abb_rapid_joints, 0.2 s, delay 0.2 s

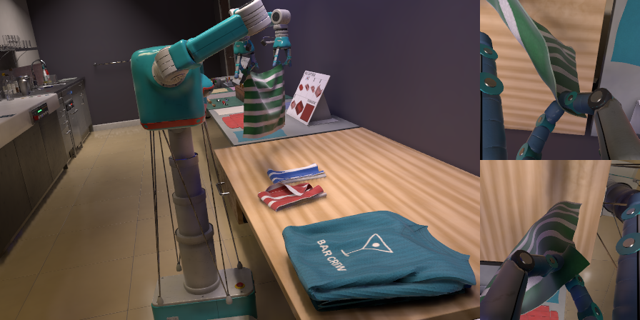R joints 107 38 -68 115 110 -87 -43, 308 -23 1193, 5 7 -100, -81 58 0, 0, tips 0 -4 119, 83 0 119, 0 4 120, -79 0 121. L joints 99 61 -81 87 113 -92 12, 490 242 1181, -5 -8 -100, -82 57 0, 0, tips 0 8 121, 83 0 119, 0 -3 117, -76 0 122. Torso joints 530. Base. Camera 210 -1786 1357, 2 96 -29, 99 -5 -11
T_ROB_R: MoveAbsJ [107.4,37.9,-67.9,115.1,110.3,-86.9,-43.1], vmax, fine, tool0;
T_ROB_R: g_MoveTo 0.0;
T_ROB_R: Set_thumb [0.0,-3.9,118.9];
T_ROB_R: Set_index [82.7,0.0,119.0];
T_ROB_R: Set_middle [0.0,4.0,119.9];
T_ROB_R: Set_ring [-79.0,0.0,120.7];
T_ROB_L: MoveAbsJ [99.4,61.2,-80.7,87.5,113.3,-91.9,12.2], vmax, fine, tool0;
T_ROB_L: g_MoveTo 0.0;
T_ROB_L: Set_thumb [0.0,7.7,120.5];
T_ROB_L: Set_index [83.3,0.0,118.7];
T_ROB_L: Set_middle [0.0,-2.6,117.4];
T_ROB_L: Set_ring [-75.8,0.0,121.9];
Set_torso [530.1];
Set_base [0.0,0.0,0.0];

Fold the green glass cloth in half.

T_ROB_R: g_MoveTo 0.5;
T_ROB_R: Set_thumb [0.0,16.2,101.9];
T_ROB_R: Set_index [85.3,0.0,117.0];
T_ROB_R: Set_middle [0.0,-26.9,89.6];
T_ROB_R: Set_ring [-79.2,0.0,120.6];
T_ROB_L: MoveAbsJ [99.4,61.0,-80.7,87.3,113.2,-91.9,12.2], vmax, fine, tool0;
T_ROB_L: Set_thumb [0.0,-14.7,103.0];
T_ROB_L: Set_index [85.2,0.0,118.1];
T_ROB_L: Set_middle [0.0,23.3,92.2];
T_ROB_L: Set_ring [-75.4,0.0,122.1];
Set_base [-5.4,5.9,-6.6];
